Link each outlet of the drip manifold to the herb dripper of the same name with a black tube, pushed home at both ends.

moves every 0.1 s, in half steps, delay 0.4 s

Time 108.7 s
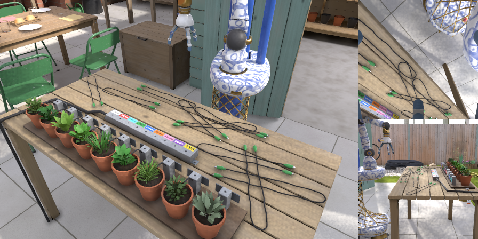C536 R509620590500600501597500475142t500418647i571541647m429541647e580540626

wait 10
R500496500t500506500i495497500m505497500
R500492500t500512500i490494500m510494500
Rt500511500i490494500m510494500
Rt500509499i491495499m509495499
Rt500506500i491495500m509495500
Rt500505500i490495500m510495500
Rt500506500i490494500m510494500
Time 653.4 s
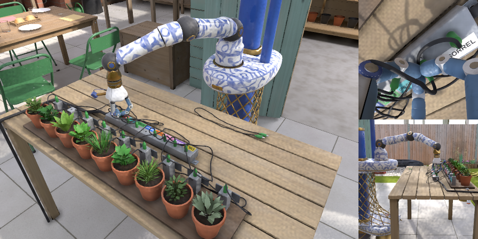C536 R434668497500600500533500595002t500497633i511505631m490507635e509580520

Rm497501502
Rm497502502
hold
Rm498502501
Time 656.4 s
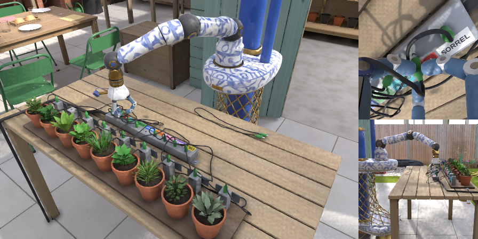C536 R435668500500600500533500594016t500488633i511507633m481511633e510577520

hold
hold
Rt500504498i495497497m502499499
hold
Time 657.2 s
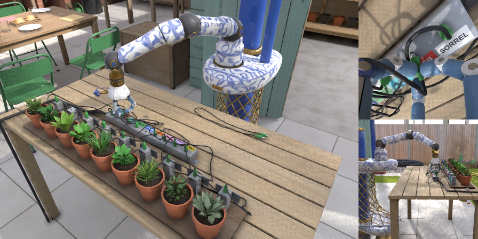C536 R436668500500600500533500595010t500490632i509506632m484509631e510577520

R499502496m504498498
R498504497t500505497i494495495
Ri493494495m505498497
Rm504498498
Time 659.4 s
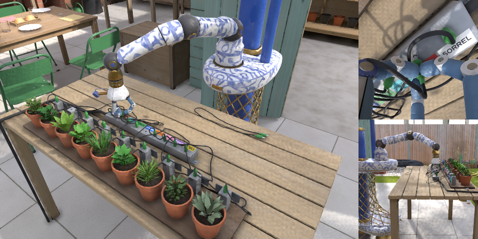C536 R435669499500600500533500595009t500493632i509506633m483509632e510579520

R502500499i499499499
R502496499t500496501i501501500m501500501
R503496500t500492501i505503500
R505496504t500492501i505504500m502500501
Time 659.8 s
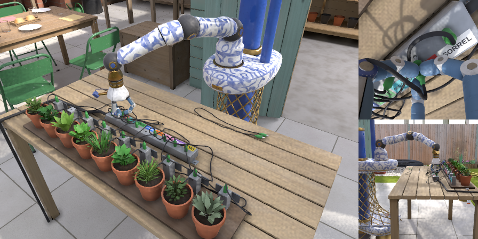C536 R435669499500600500533500595009t500492632i509505633m483509632e509579520

R505496504t500493500
R502494503
R501496502t500499500
R501498502
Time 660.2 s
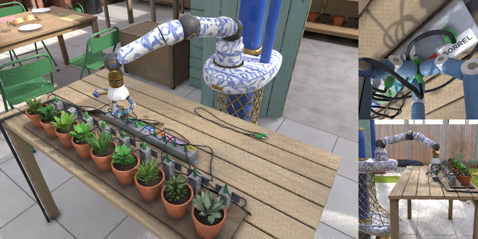C536 R435669499500600500533500595015t500486633i512506633m484509633e510578519

hold
hold
hold
hold
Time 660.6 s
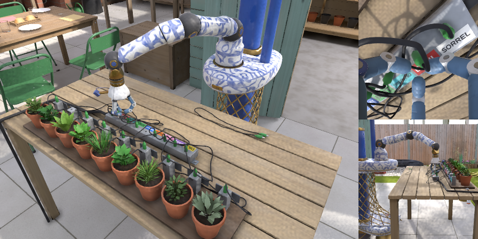C536 R436668500500600500533500594019t500482632i515509633m485509633e511577519

hold
hold
hold
hold
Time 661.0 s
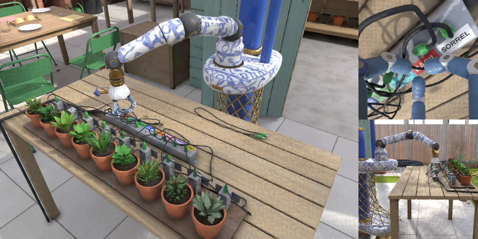C536 R436668500500600500533500595019t500482633i515509633m485509633e511577519

hold
R500490500t500497500i503502500m497501500
R500480500
R501468502
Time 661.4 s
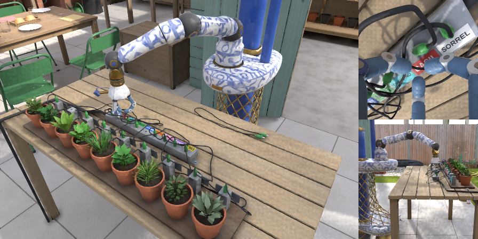C536 R436668500500600500533500595019t500482633i515509633m485509633e511577519

R500458500
R494454495495496503500
R482458488490492507500
R469468481487486512500
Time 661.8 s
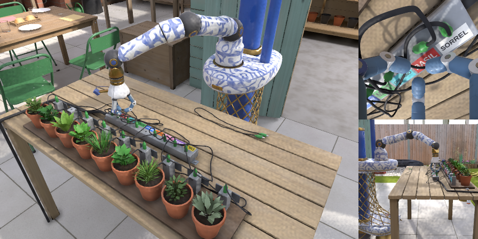C536 R436666500500600500533500595023t500480633i517510633m483510633e511576520

R457480474480480517500
R453490472480478520500
R456500473481478521500
R465506478484484519500
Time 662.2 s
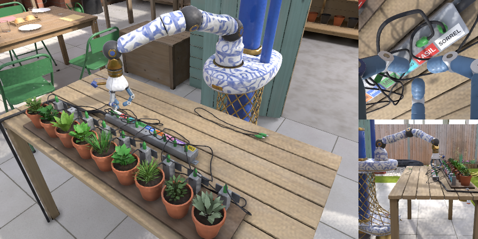C536 R434656499497600496530504595025t500479633i518511633m482510633e512570521

R475506486489490513500
R485504493495494506500
hold
hold
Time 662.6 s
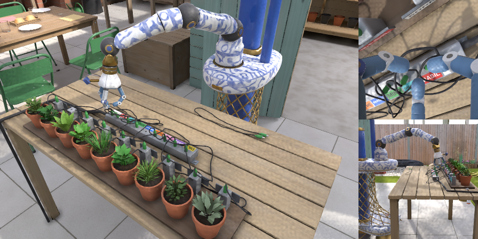C536 R424654492485597481513520597025t500479633i518511633m482510633e509569525

hold
R503504500
R503510498
R503516498
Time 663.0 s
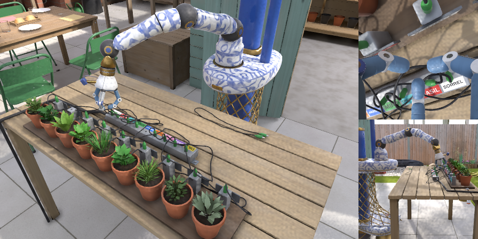C536 R420655490481595476506526596025t500479633i518511633m482510633e508570526

R502518499
R501516502
R501514502
R500508500
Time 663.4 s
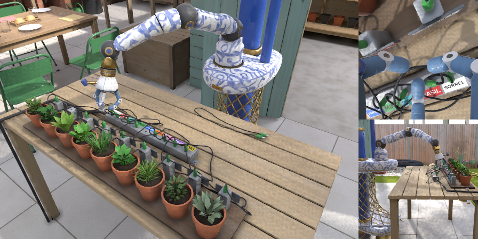C536 R421656490481595476506526596025t500479633i518511633m482510633e508570526

hold
R500500500
hold
hold
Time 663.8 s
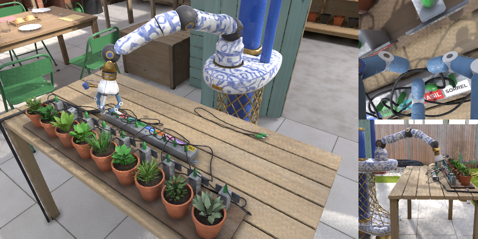C536 R421660490481595476506526596025t500479633i518511633m482510633e507572525

R500502500
hold
hold
R500500500
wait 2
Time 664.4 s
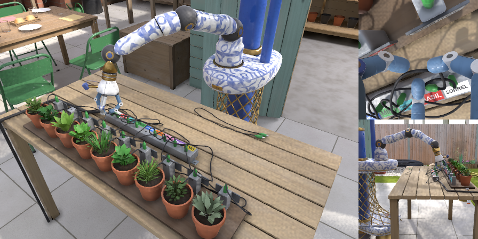C536 R421660490481595476506526596025t500479633i518511633m482510633e507572525

Rt500506500i495497500m505497500
hold
Rt500506500
Rt500504500i495497499m505497499
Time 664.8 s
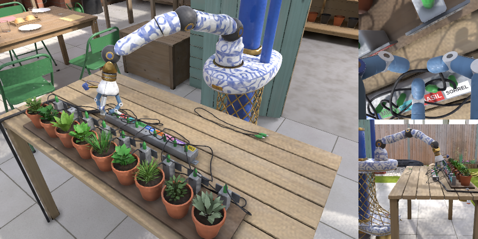C536 R421661490481595476506526596025t500479633i518511633m482510633e507572525

Rt500504499i495497499m505497499
Rt500504500i495497500m505497500
Rt500504500i495497500m504498500
Rt500504500i495497500m505498500
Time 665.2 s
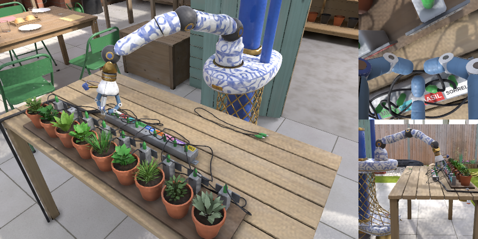C536 R421661490481595476506526596014t500486633i513508633m487508633e507572525

Rt500505500i494497499m505497499
Rt500505500i494496499m506497499
Rt500502499i497498498m503499498
Rt500505496i493496495m507497495
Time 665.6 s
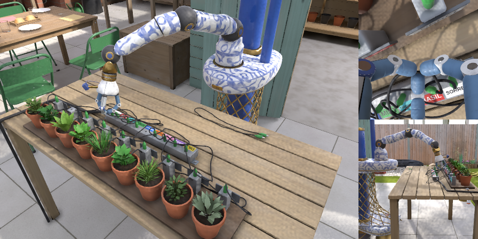C536 R421661490481595476506526596005t500490633i509505634m491505633e507572525

Rt500507494i490494492m510495492
Rt500509494i489493491m512494491
R500496500
R501490502
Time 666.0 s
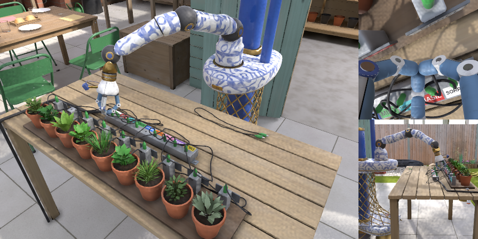C536 R421661490481595476506526596002t500491635i508504635m492504635e507572525

R503478505
R505466506
R507454507
R509444509e518468502
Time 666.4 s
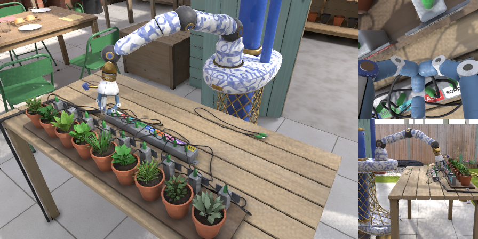C536 R421660490481595476506526596001t500492634i507504635m492504635e507571525

R507438510e520468503
R507436510e515468507
R507446510e513472508
R506460508
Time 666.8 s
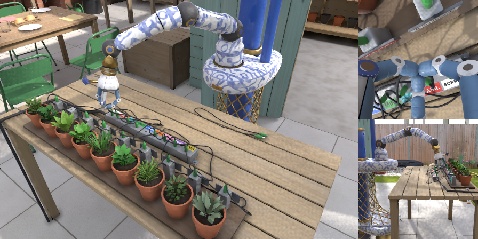C536 R422652491481595476506526596000t500492634i507504634m493504635e510565526

R505476504
R501490502
hold
hold
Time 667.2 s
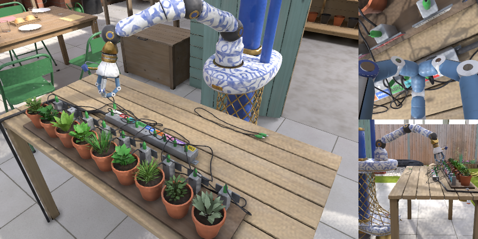C536 R423640493480595476506526596000t500492634i507504634m493504635e513560527

hold
hold
hold
hold
